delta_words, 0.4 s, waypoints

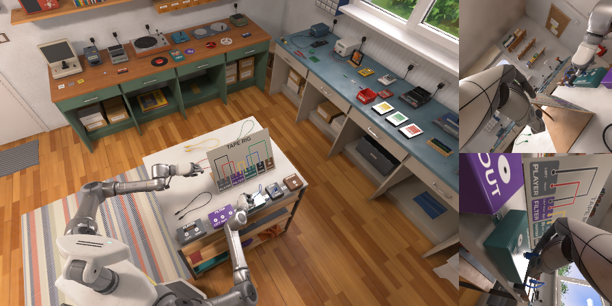R 119 1349 682, 73 56 39, -41 -9 91, 0, tips 18 41 122, 19 59 123, 7 49 68, -11 46 60. L -192 1226 793, 60 75 29, -78 62 2, 14, tips 16 -29 122, 18 -72 124, 7 -47 80, -11 -44 71. Base. Camera 1408, -1 79 61, 100 2 0

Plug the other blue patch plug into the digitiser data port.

R right 1 down 13 tipnear 1 open 1t500523488i505478486m500499501r500499501 L right 0 tipaway 0 close 1t500500500i500500500m500499501r500500500 B500500500
